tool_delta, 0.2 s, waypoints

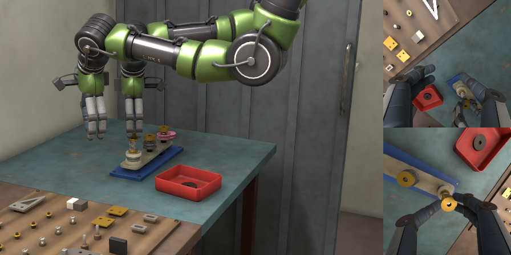R -137 447 1384, 3 98 -18, 17 -18 -97, 18, tips 0 -17 143, 12 18 146, -12 19 146. L -221 407 1266, 0 100 0, -41 0 91, 46, tips 0 32 146, 12 -31 146, -12 -31 147. Base. Camera 560, 1 30 95, 100 -2 0

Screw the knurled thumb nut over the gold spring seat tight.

R501501497501487576486t500539473i500466481m500464480 L500500500500500500499t500500500i500500500m500500500 B500500500
